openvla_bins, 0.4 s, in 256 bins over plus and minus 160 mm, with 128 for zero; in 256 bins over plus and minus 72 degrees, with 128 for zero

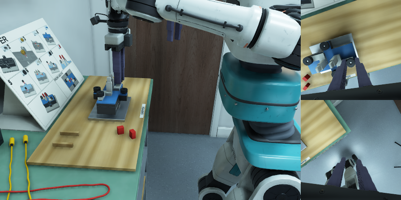R 94 -252 1080, -3 89 45, 74 -28 61, 31. L -110 -77 952, -3 89 45, 22 -43 87, 24. Base. Camera 469, 3 -89 -45

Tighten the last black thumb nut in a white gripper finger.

128 128 128 128 128 128 63 127 128 128 126 205 166 0 128 128 128
